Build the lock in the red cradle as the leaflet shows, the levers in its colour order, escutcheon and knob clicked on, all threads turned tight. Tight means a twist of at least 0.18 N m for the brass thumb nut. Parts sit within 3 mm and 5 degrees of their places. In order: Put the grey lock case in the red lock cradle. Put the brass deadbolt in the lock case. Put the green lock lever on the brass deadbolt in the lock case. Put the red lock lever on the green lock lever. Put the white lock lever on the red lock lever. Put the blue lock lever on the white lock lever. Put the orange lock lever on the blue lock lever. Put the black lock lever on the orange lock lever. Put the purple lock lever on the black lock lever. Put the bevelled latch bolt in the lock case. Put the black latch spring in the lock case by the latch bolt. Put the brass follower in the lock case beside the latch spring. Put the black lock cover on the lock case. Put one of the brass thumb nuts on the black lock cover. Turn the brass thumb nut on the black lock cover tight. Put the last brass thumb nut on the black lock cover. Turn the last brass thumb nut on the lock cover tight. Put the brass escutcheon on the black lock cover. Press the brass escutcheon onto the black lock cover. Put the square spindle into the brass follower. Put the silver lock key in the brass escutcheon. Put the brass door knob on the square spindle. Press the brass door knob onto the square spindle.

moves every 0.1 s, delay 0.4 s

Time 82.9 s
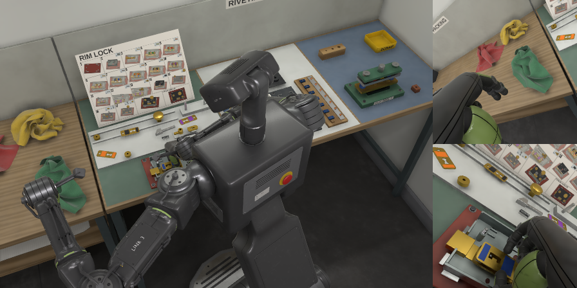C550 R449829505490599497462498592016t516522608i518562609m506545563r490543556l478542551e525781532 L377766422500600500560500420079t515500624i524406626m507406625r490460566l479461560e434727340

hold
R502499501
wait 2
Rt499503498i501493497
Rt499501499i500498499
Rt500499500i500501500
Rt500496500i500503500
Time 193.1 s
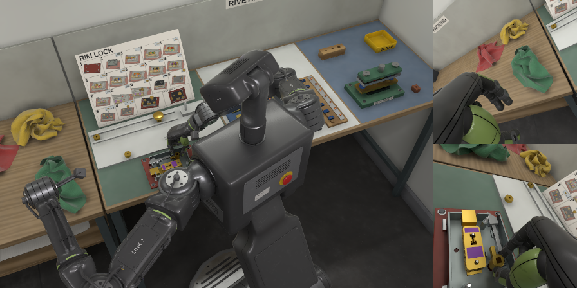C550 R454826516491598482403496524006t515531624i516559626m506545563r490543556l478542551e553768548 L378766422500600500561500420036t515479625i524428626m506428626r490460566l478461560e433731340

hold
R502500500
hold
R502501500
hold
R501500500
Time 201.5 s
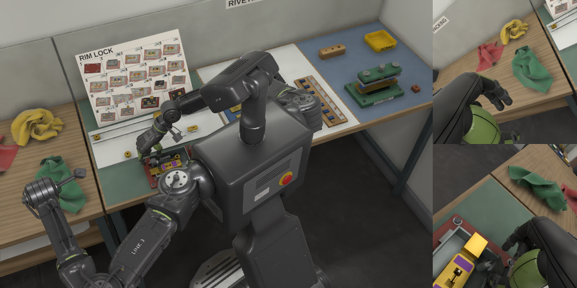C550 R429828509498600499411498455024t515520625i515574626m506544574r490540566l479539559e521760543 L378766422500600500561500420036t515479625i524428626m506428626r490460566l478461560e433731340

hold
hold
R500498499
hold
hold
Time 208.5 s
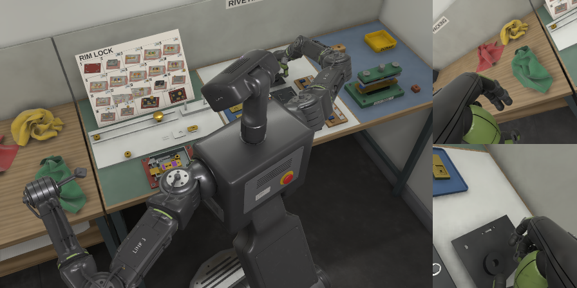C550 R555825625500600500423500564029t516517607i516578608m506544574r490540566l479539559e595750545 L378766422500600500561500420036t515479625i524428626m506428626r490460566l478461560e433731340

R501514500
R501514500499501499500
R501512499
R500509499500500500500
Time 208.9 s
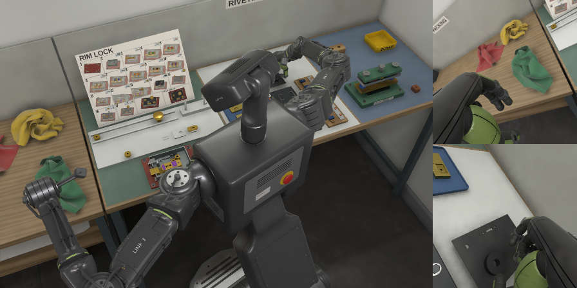C550 R555828626500600500423500564029t516517607i516578608m506544574r490540566l479539559e594751546 L378766422500600500561500420036t515479625i524428626m506428626r490460566l478461560e433731340

R500505500
R500501500
hold
Rt500505499i500495500
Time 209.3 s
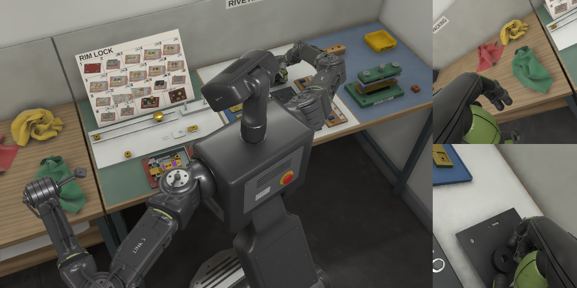C550 R555833626501600499424502565029t516517607i516578608m506544574r490540566l479539559e591754546 L378766422500600500561500420036t515479625i524428626m506428626r490460566l478461560e433731340

hold
Rt500505500
Ri500502500
Rt500501500i500497499m500500499
Rt501508498i502490497m500500497r500500498l500500498
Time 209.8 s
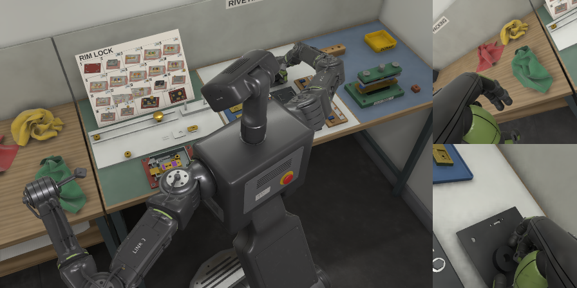C550 R555834626501600499424501565026t516519606i516576607m506544574r490540566l479539559e590755546 L378766422500600500561500420036t515479625i524428626m506428626r490460566l478461560e433731340

Rt501515495i503482493r500500497
Rt502518494i503483493m500500497r500500497l501500497
Rt501515495i502486495m500500497r500500497
Rt502515495m500500497r500500497l501501498
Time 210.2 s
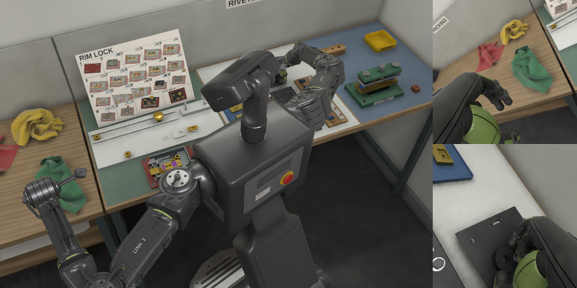C550 R555834626501600499424501565021t516522606i517573607m506544574r490540566l479539559e590755546 L378766422500600500561500420036t515479625i524428626m506428626r490460566l478461560e433731340

Rt502515494i503485494m500500497r500500497l500500498
R500496499m500500497r500500497l500500498
R500493499t502516493i503484493m500500497l500500498
R500491500t502519492i503482492m501500497r500501497l500501498
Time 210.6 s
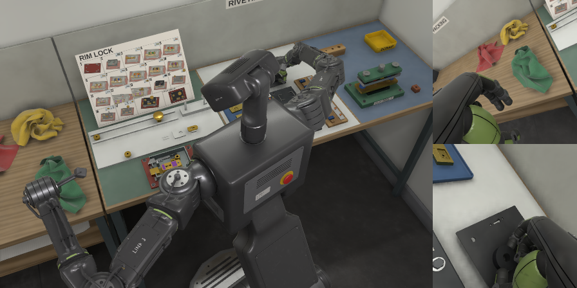C550 R555834626501600499424502565017t516525606i517569607m506544570r490540562l479539556e590755546 L378766422500600500561500420036t515479625i524428626m506428626r490460566l478461560e433731340

R500489500i503481491m501500497l500501498
R500489499l500501498
R500490499t502520491i502481490m500501498r499501499
R500492499
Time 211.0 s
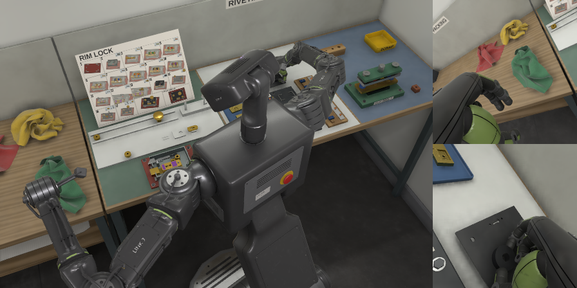C550 R555833626502600499424502565016t517525607i518569607m506544567r490540559l479540554e591754546 L378766422500600500561500420036t515479625i524428626m506428626r490460566l478461560e433731340

hold
Rr500501499l500501499
R500497499
R500495499
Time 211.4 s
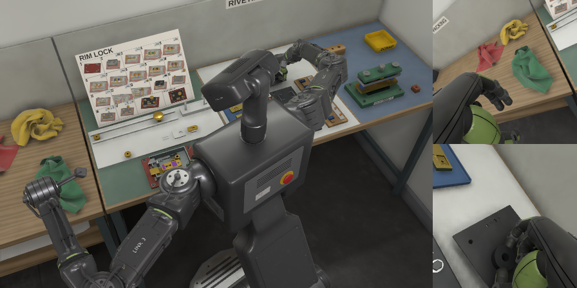C550 R555830626501600499424502565016t516525607i519569608m507544563r490541557l478541552e593752546 L378766422500600500561500420036t515479625i524428626m506428626r490460566l478461560e433731340

R500486499501499501500
R499474497501497501500e510486499
R494462491500494501500e514479497
R486456483500490501500
R476462474500488500500
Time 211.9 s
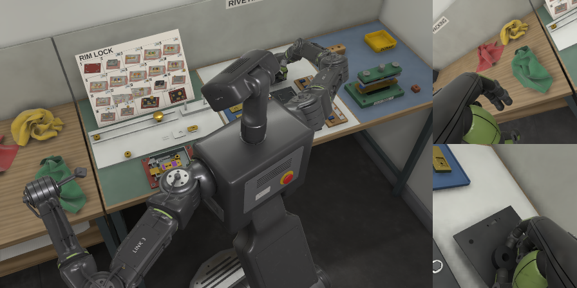C550 R555829626501600499424502565017t516525607i519569608m507545563r490542556l478542551e593752546 L378766422500600500561500420036t515479625i524428626m506428626r490460566l478461560e433731340

R469474467500488500500
R464486462500487501500
R463493461500486501500
R463497460500486501500t504520491r500501500
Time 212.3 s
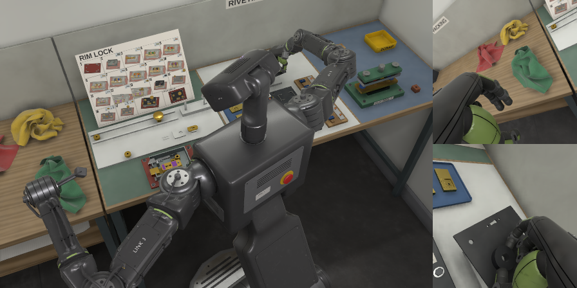C550 R551813621500600500417501555017t516525607i519569608m507545563r490542556l478542551e601743543 L378766422500600500561500420036t515479625i524428626m506428626r490460566l478461560e433731340

R463498461500486501500
R463498461499485501500e495499504
R462498460499485501500e492499506
R462498460500485501500e490502507
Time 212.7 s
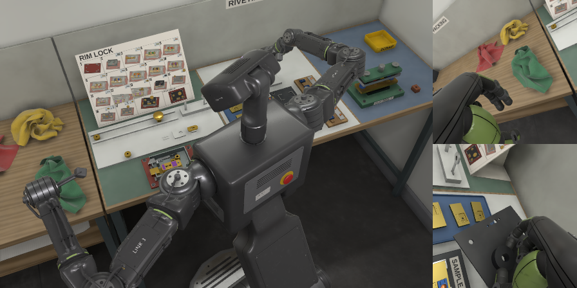C550 R538808607501600500408501540017t516525607i519569608m507545563r490542556l478542551e604741541 L378766422500600500561500420036t515479625i524428626m506428626r490460566l478461560e433731340

R463498461500485501500e488504508
R463498461499484501500e486503509
R463498461499484501500e482502511
R463498461500485501500
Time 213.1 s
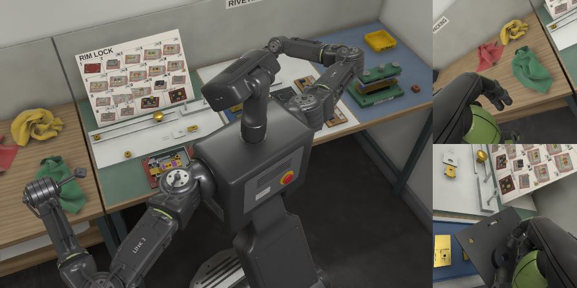C550 R522808589500600499402500519017t517525607i519569608m507545563r490543556l478542551e602741542 L378766422500600500561500420036t515479625i524428626m506428626r490460566l478461560e433730340

R463498461500485501500
R463498461499484501500
R464498461499485501500
R464498461500485501500e466503512
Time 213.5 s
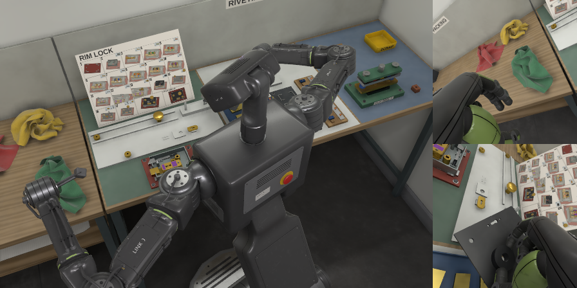C550 R505808572500600499400500495017t517525607i519569608m507545563r490543556l478542551e596742546 L378766422500600500561500420036t515479625i524428626m506428626r490460566l478461560e433731340

R464498461500485501500
R464497461499486501500
R464498461499486501500
R464499462500486501500
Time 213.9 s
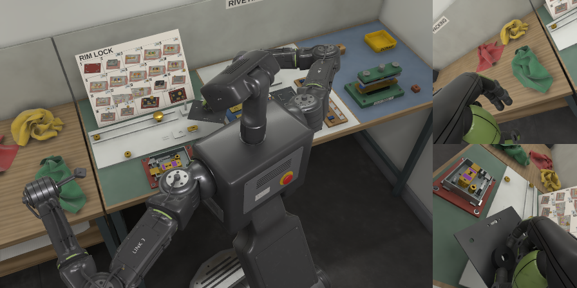C550 R489808554500600498404499472017t517525607i519569608m507545563r490543556l478542551e584745551 L378766422500600500561500420036t515479625i524428626m506428626r490460566l478461560e433731340

R465501462500487501500e454505502
R465506463499488501500e453505499
R467512465499488501500
R476523473500489501500
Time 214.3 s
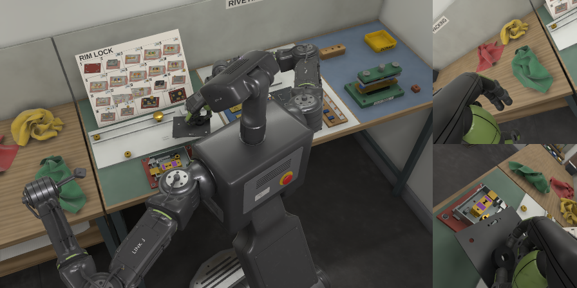C550 R471808534500600498414498448017t517525607i519569608m507545563r490543556l478542551e562748555 L378766422500600500561500420036t515479625i524428626m506428626r490460566l478461560e433731340

R485530483500491501500
R494525492499495501500
R500514498
R502504500
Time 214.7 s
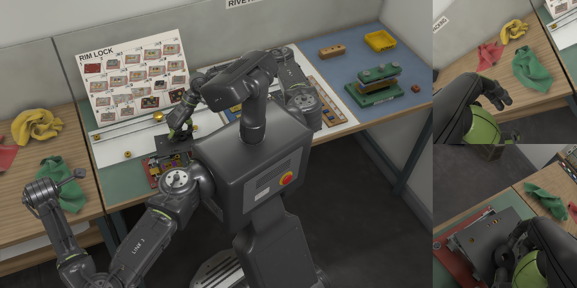C550 R456813518500600497426498433017t517525607i519569608m507545563r490543556l478542551e543753553 L377766422500600500561500420036t515479625i524428626m506428626r490460566l478461560e433731340

R502500500
hold
hold
hold
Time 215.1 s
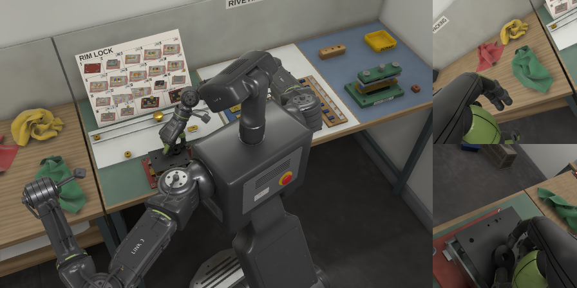C550 R453823515500600496430497428017t517525607i519569608m507545563r490543556l478542551e540758550 L377766422500600500561500420036t515479625i524428626m506428626r490460566l478461560e433731340

hold
R502497500t504520492i502481489
R503497500
hold
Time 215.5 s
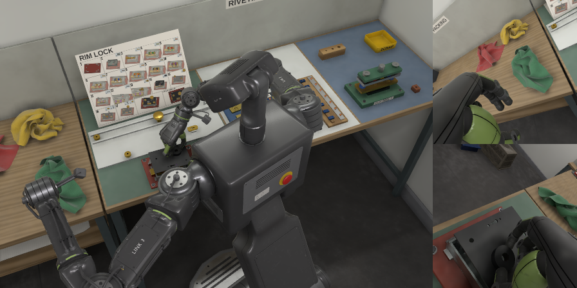C550 R453823515500600497430497429017t517525607i519569608m507545563r490543556l478542551e540758550 L377766422500600500561500420036t515479625i524428626m506428626r490460566l478461560e433731340

hold
hold
R501499499501497500500
R500499499502493501500
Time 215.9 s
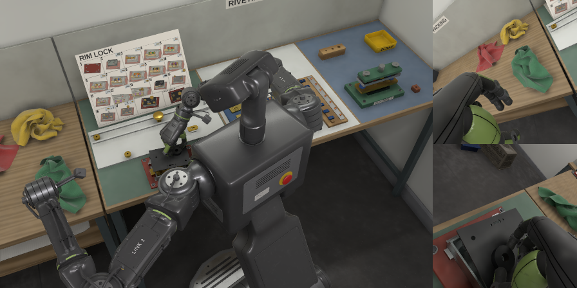C550 R453823515500600497430497429017t519525607i517568608m507545563r490543556l478542551e540758551 L378766422500600500561500420036t515479625i524428626m506428626r490460566l478461560e433731340

R500499500502492501500
R500499500501493501500
R501498499
hold
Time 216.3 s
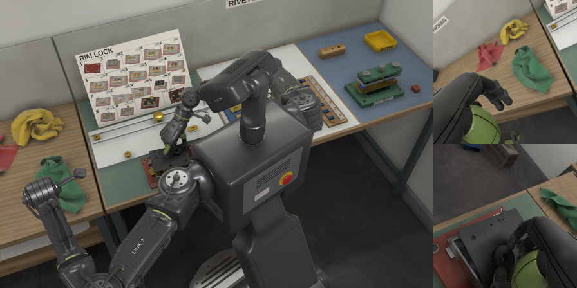C550 R453823515499600498434498425017t519525607i517568608m507545563r490543556l478542551e539758550 L378766422500600500561500420036t515479625i524428626m506428626r490460566l478461560e433731340

hold
Rt501520491
hold
R501499500
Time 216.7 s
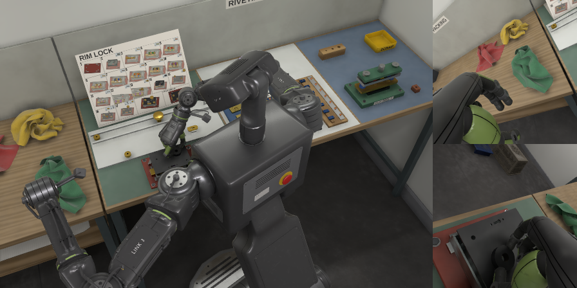C550 R453824515499600499439499421017t519525607i517568608m507545563r490543556l478542551e538759550 L377766422500600500561500420036t515479625i524428626m506428626r490460566l478461560e433731340

R501500500501500500500
R502500500
R502500500
R501500500
hold
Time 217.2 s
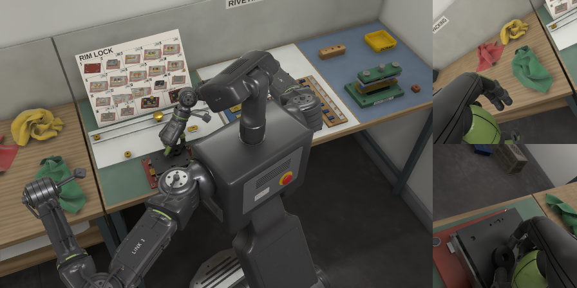C550 R453824515499600499439499421017t518525607i517568608m507545563r490543556l478542551e538759550 L378766422500600500561500420036t515479625i524428626m506428626r490460566l478461560e433731340

hold
R501499499
hold
hold
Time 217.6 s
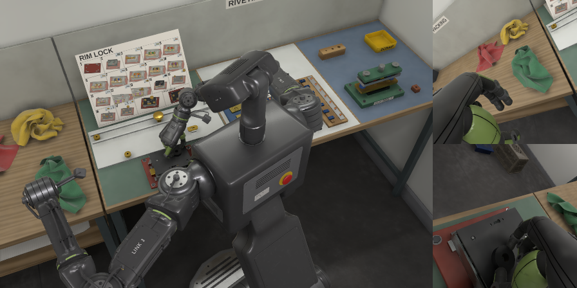C550 R453825515499600500439500421017t518525607i517568608m507545563r490543556l478542551e538759550 L378766422500600500561500420036t515479625i524428626m506428626r490460566l478461560e433731340

R502499500
hold
R501499500
hold
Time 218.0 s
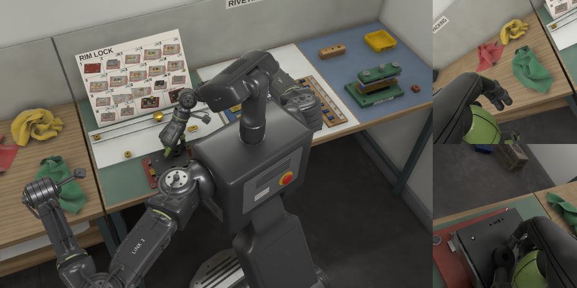C550 R453825515499600500438500421017t518525607i517568608m507545563r490543556l478542551e538759549 L377766422500600500561500420036t515479625i524428626m506428626r490460566l478461560e433731340

hold
hold
R501500500
R501502500
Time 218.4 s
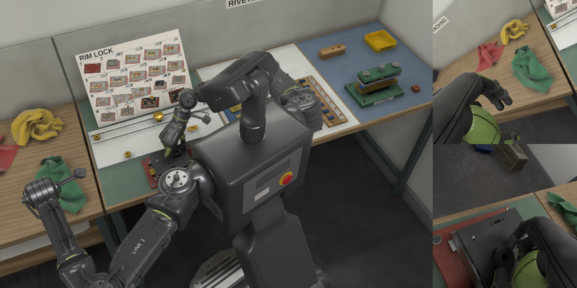C550 R453826515499600500438500421017t518525607i517568608m507545563r490543556l478542551e538760549 L378766422500600500561500420036t515479625i524428626m506428626r490460566l478461560e433731340

R502503500
R502503500
Rt500520491i504481489
hold
hold
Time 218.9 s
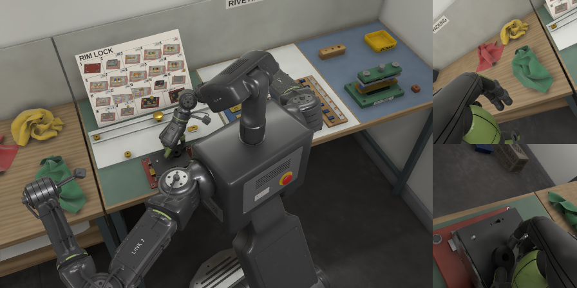C550 R453826515499600500439500421017t518525607i517568608m507545563r490543556l478542551e538760549 L378766422500600500561500420036t515479625i524428626m506428626r490460566l478461560e433731340

R501499499t500510496i502489495
Rt499500500i500499500
Rt500498500i500502500
Rt500495500i499504500
Rt498492501i499508500m500499503r500499502l500499501
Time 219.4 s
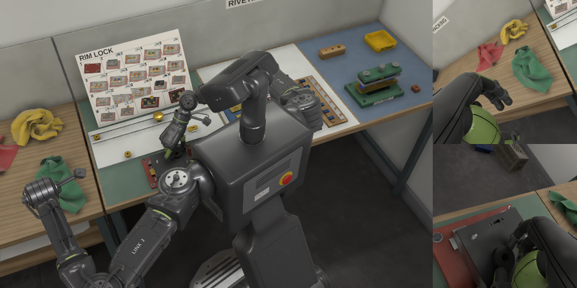C550 R453828515499600500438500421017t518525607i517568608m507545563r490543556l478542551e538761549 L378766422500600500561500420036t515479625i524428626m506428626r490460566l478461560e433731340

Rt498493499m500500506r500498504l501497503
R501496500t499497499m500500506r500499503l500499504e499496501
R501491500i500501500m500500506r500499506l500499503e499493502
R502486500m500499505r500499505l501499506e500491503
R502483500m499499504
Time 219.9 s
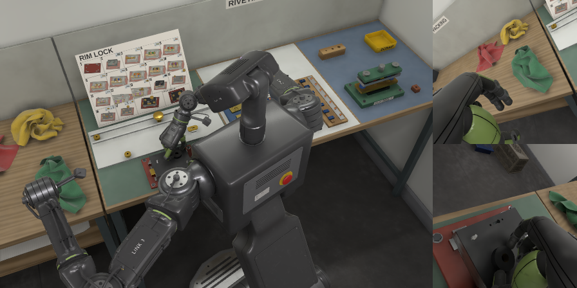C550 R453828515499600500439499421026t517518608i516574608m507544564r490542557l478541551e538761549 L378766422500600500561500420036t515479625i524428626m506428626r490460566l478461560e433731340

R502482500m499500503r500500502
R501483500r500500502
R501490500m500500501
hold
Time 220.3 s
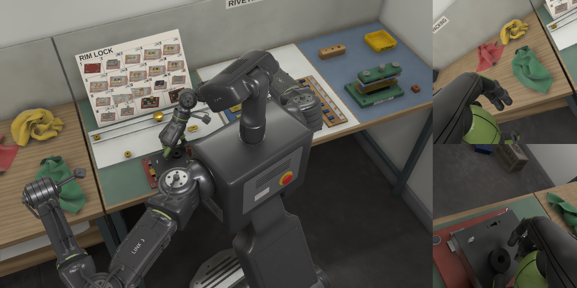C550 R453824515499600500439499421028t517517607i516577608m507544572r490540563l479539557e538757550 L377766422500600500561500420036t515479625i524428626m506428626r490460566l478461560e433731340

hold
B500500501
B502499508
B507496520
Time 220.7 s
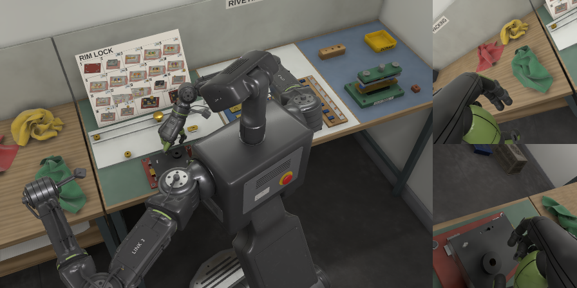C550 R453818515499600500439499421028t517517607i516577608m506543574r490540566l479539559e538755551 L378766422500600500561500420036t515479625i524428626m506428626r490460566l478461560e433731340

R501499500 B513493535
B517491548
B520490558
B523488565
B525487570
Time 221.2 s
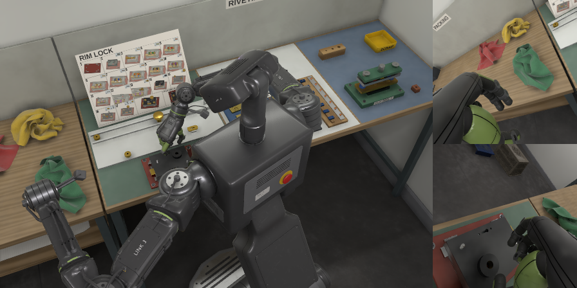C550 R451818514499600500441500419028t517517607i516577608m506543574r490540566l479539559e535755553 L378766419500600500563500422036t515479625i524428626m506428626r490460566l478461560e436731339

B526488572
B525488570
B523489564
B519490556
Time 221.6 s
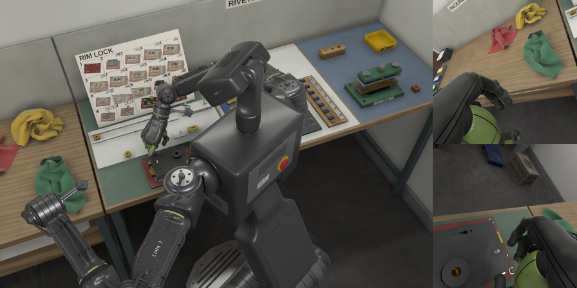C550 R434818510499600500458499409028t517517607i516577608m506543574r490540566l479539559e505755566 L381766403500600500577500436036t515479625i524428626m506428626r490460566l478461560e457731336

B516492545
B512494534
B507496520
hold
